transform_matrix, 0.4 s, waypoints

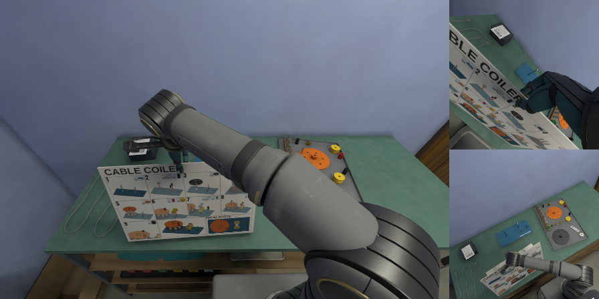R 357 266 305, -19 -1 -98, 98 4 -20, 0, tips 13 34 104, 18 43 105, 4 44 104. Base. Camera 23 158 675, 74 -1 -67, -2 -100 0
matrix: -0.041 0.980 -0.195 0.357 0.999 0.039 -0.012 0.266 -0.004 -0.195 -0.981 0.305; gripper: 0.000; thumb: 0.013 0.034 0.104; index: 0.018 0.043 0.105; middle: 0.004 0.044 0.104
base: 0.000 0.000 0.000

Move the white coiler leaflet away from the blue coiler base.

matrix: 0.003 0.981 -0.195 0.340 1.000 -0.003 0.000 0.332 -0.001 -0.195 -0.981 0.306; thumb: 0.016 0.057 0.092; index: 0.016 0.027 0.096; middle: 0.004 0.037 0.101
